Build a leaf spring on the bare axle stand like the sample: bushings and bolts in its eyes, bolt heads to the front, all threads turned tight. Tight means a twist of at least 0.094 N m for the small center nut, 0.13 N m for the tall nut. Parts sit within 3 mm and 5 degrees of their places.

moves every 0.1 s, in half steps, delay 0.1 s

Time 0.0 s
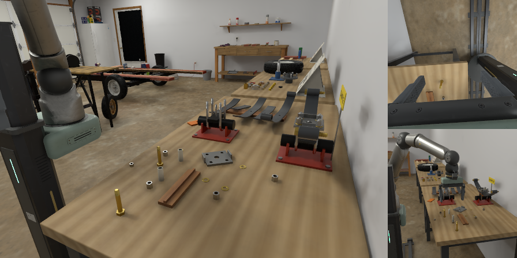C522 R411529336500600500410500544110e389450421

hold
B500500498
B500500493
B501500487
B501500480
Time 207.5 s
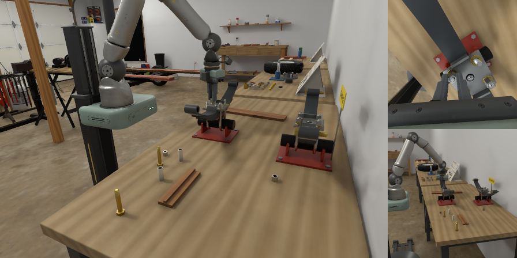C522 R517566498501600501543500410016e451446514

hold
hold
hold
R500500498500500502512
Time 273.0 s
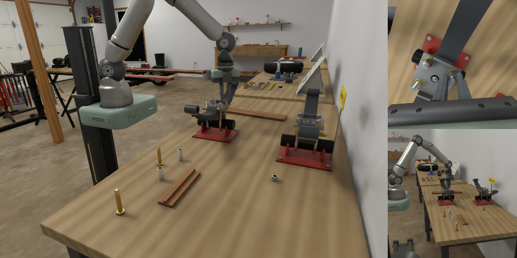C522 R530566491500600500600500500016e461452512

R500500500500608500500
R500500500500608500500
R500500500500602500500
R500500500500566500500
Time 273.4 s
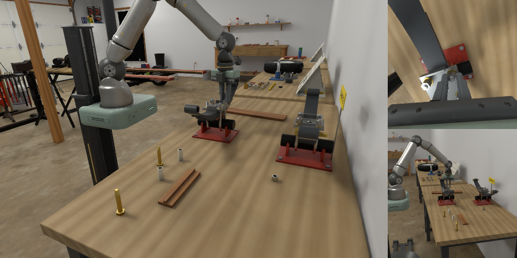C522 R530566492500600500563500422017e463453520

R500500500500526500500
hold
hold
R500500500500502500510
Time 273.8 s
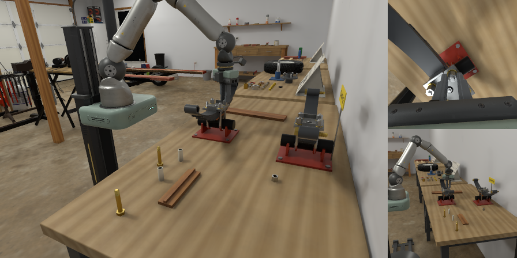C522 R530566491500600500554500416017e463453521

hold
hold
hold
R500496500
R500478500
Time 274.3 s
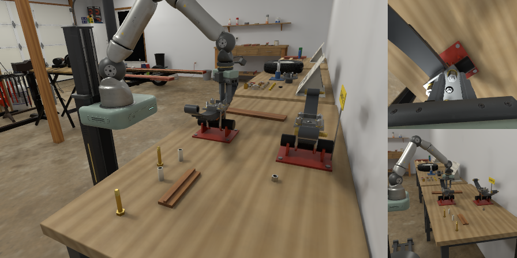C522 R530565492500600500554500416027e463453521

R500458498
R503452482498492500500
R510458461496482497500
R518490432492468497500
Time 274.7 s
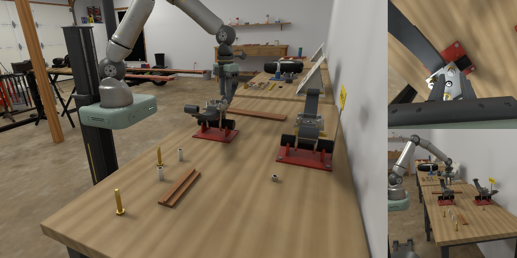C522 R531557489501600499557499418027e459451519

R524522409488456496500
R529540391486450498500
R529544385486446498500
R530546383486444498500
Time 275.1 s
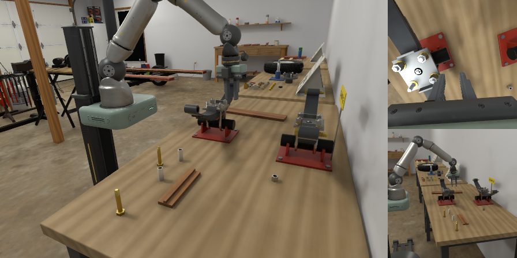C522 R536562468504600492581492442027e468457509

R530546383484444498500
R529544385482446499500
R531544385482446501500
R532546383481446503500
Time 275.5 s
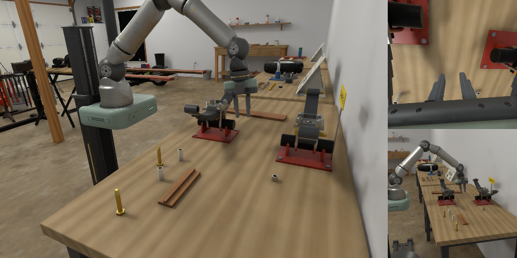C522 R543572442510598483597487482027e475468495

R530546383481446503500
R530544383481446505500
R531544385479448507500
R530542393479452507500
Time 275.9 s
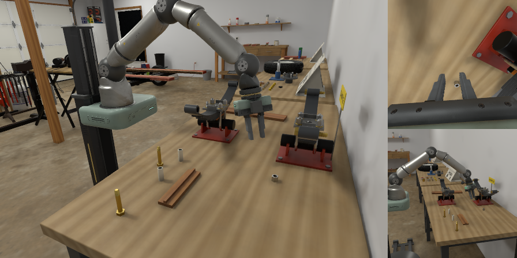C522 R549582416514596475597492524027e480482478

R526540409481458505500
R517538440487472504500
R508534471494486501500
R505520493498494500500
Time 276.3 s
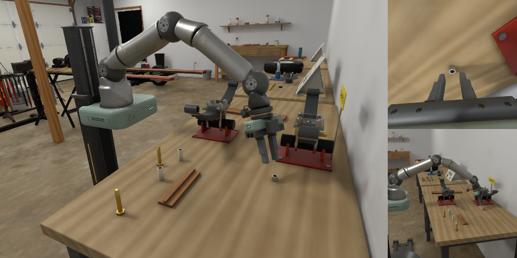C522 R554591400518593468587500549027e481495469

hold
hold
hold
R500500500
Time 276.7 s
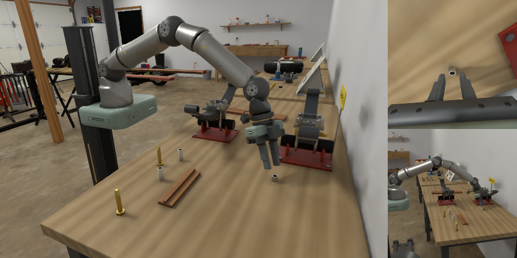C522 R554592399518593468587500550027e482495469

hold
R500502498
R503516494
R506530489498502500500
R508532487
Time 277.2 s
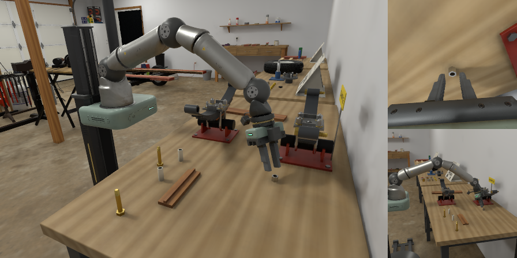C522 R554596398518593468587500549027e483499468

R505526491
R503514494
hold
R500500500
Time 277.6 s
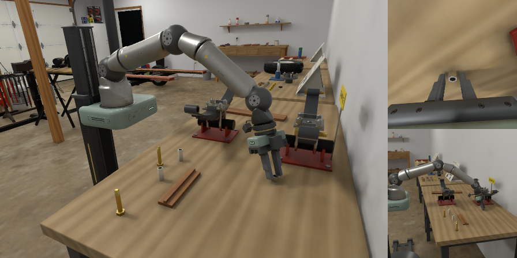C522 R555599396518593467587500549027e483502467

R500500500500500500472
R500500500
hold
hold
hold
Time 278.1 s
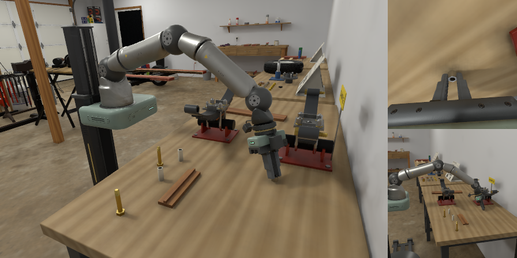C522 R555599396518593467587500549016e483502467

hold
R500478502
R497454506502496502500
R491444519501482508500
R483448532502468514500
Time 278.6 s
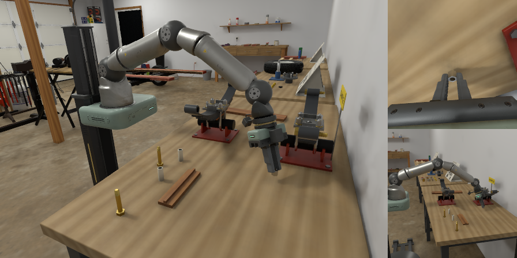C522 R555593397518593468586501552016e482499468

R475458547503456521500
R469468558505444523500
R468472564505438523500
R468472566507436523500
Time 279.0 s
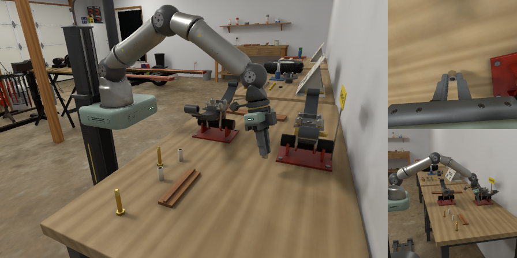C522 R548583410514596477555512583016e475484470

R468474566507436523500
R466474566507434521500
R468472566509434518500
R468472566512436516500
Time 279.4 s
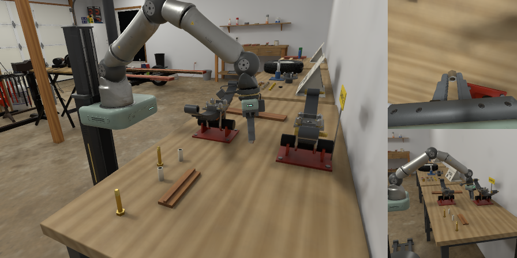C522 R541577425507599487506512599016e468474471

R468472566512434514500
R466472566512434512500e463472492
R466472564513434510500
R468472564515434508500
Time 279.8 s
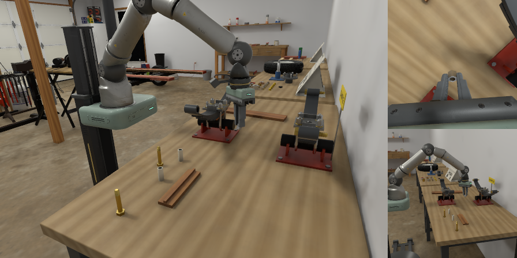C522 R535572438502600497462503593016e462469470

R468470566515434508500
R468472566515434506500
R468472566518434503500
R466472566520434501500
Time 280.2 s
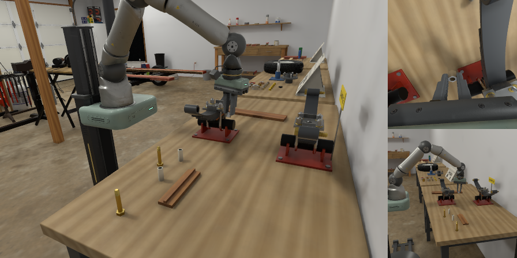C522 R528565452496600508422492562016e455463470

R466470566520434499500
R468470566520434499500
R468470566521436497500
R468472564521436493500
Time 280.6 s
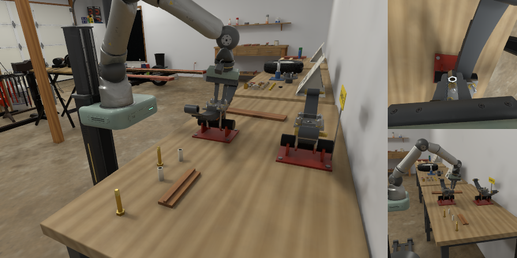C522 R519558469489597520401487509016e447459470

R468470564524436491500
R470472562524440491500
R474484553521450493500
R478500541517460494500
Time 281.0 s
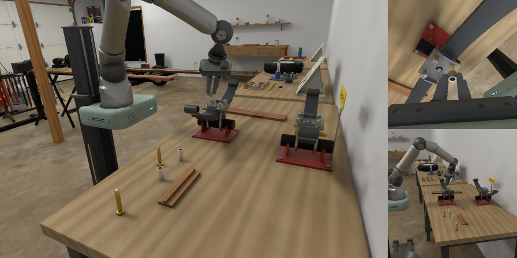C522 R513553481485594529406495467016e442457469

R488520525511476496500
R494530513505490497500
R499522506502496498500
hold
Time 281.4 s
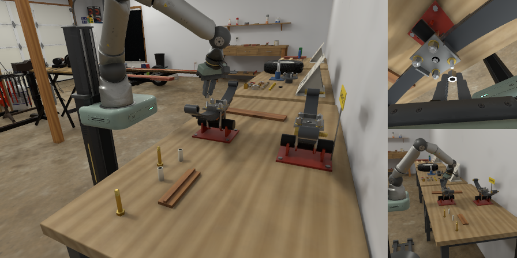C522 R511557486482593533412500453016e442459466

hold
hold
R500510498
R498522498498500500500
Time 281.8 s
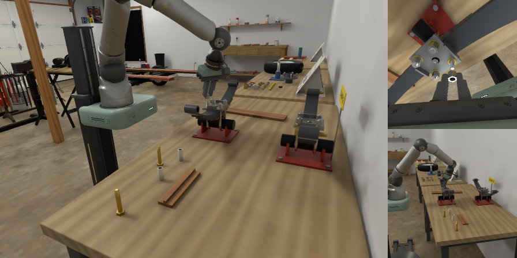C522 R511557486482593533412500452016e442459466

R498524500
R500520500
R500520500
R500520500
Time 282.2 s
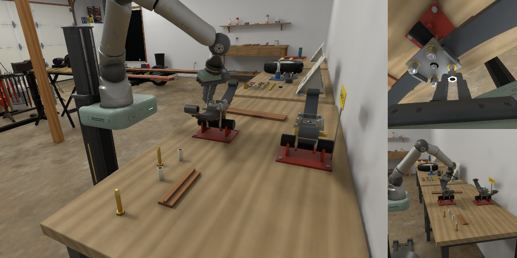C522 R511562486482593532412500452016e444461465

hold
hold
hold
R500502502500500500512
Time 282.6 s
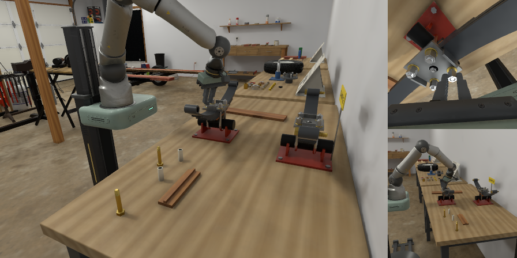C522 R511564485482593532412500452016e445462464

hold
hold
hold
R500498498496500497500
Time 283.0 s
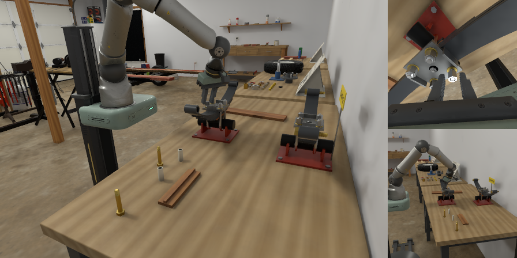C522 R511565486482593532412500452028e445462464

R500496498489500494500
R500498500475500488500
R500504500463500480500
R500506500461500478500
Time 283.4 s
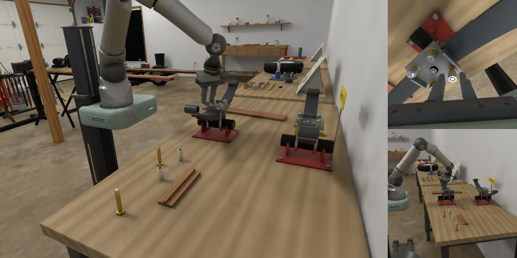C522 R511565485491598515412499452028e442455473

R500504500470500481500
R500502498481500489500
R500500500
R502498500498500500472
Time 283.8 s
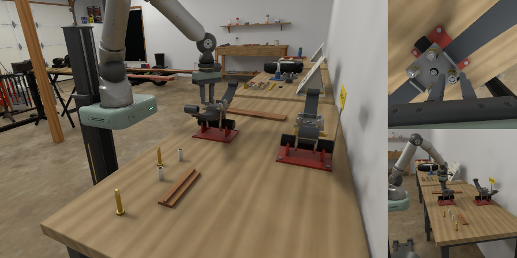C522 R511565485500600500412500452028e441450481

hold
R500500500
hold
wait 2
R500500500500546500500
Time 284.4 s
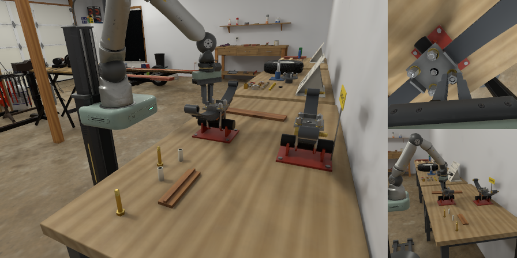C522 R511565485500600500412500452016e441450481

R500502500500592500500
R500502500498608500500
R500502500500610500500
R500502500500610500500
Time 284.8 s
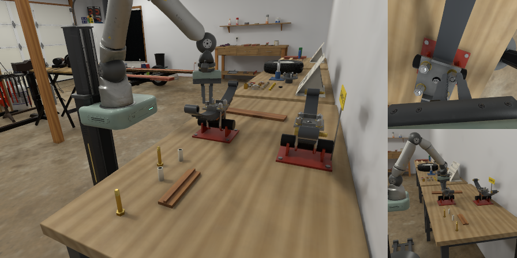C522 R511565485500600500403500526016e442447488

R500502500500608500500
R500502500500608500500
R500502500500610500500
R500500500500610500500
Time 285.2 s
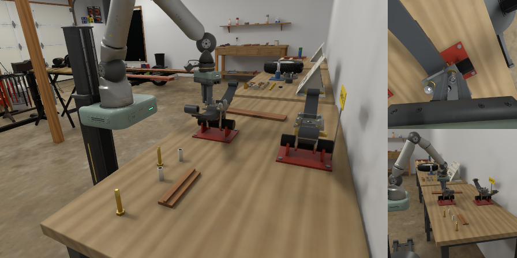C522 R511565485500600500454500589016e444446494

R500500500500608500500
R500502500500608500500
R500502500500610500500e506498513
R500500500500610500500
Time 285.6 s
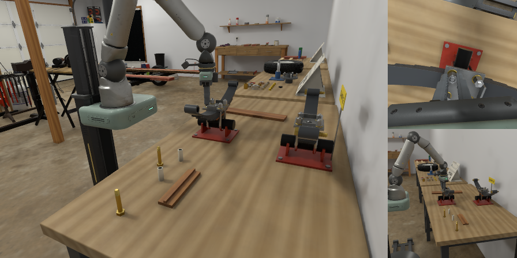C522 R511565485500600500535500594016e445446499

R500502500500608500500
R500502500500608500500
R500500500500610500500
R500500500500610500500
